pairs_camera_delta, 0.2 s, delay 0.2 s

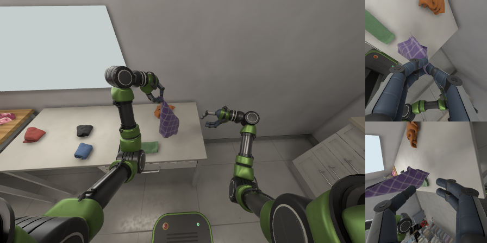R 137 -4 760, -75 23 62, 59 65 47, 40, tips 0 -29 146, 12 28 147, -12 28 147. L -115 -120 646, 26 40 88, 64 -76 15, 0, tips 0 4 146, 12 -5 146, -12 -5 148. Base. Head -3 49. Camera 1600, 0 -66 -75

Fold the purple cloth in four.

R: grip=+1 index index_x=+0 index_y=+1 index_z=+0 middle middle_x=+0 middle_y=+0 middle_z=+0 | L: position x=+0 y=+0 z=+0 thumb thumb_x=+0 thumb_y=-15 thumb_z=-8 index index_x=+0 index_y=+9 index_z=-5 middle middle_x=+0 middle_y=+14 middle_z=-7 | base forward=+0 left=+0 turn_left=+0.0 | head pan=-0.1 tilt=+0.1
